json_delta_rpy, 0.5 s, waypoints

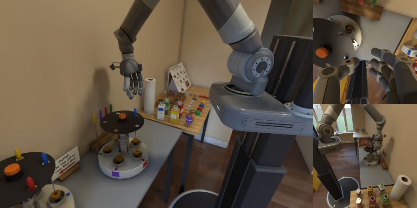R 525 -173 337, -12 -1 -99, -21 -98 3, 28, tips 0 -27 176, 30 24 178, 0 25 178, -30 24 178. Base. Camera 369 643 677, 3 -90 -44, -100 -6 5

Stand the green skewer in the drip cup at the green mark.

{"arm": {"position": {"x": 19.8, "y": -22.5, "z": -3.9}, "rotation": {"roll": 0.2, "pitch": -0.5, "yaw": 40.8}, "thumb": {"thumb_x": 0.0, "thumb_y": 0.2, "thumb_z": 0.0}, "index": {"index_x": 0.0, "index_y": 0.8, "index_z": 0.1}, "middle": {"middle_x": 0.0, "middle_y": 0.0, "middle_z": -0.1}, "ring": {"ring_x": 0.0, "ring_y": 0.3, "ring_z": 0.4}}, "base": {"forward": 0.3, "left": 0.0, "turn_left": 0.0}}
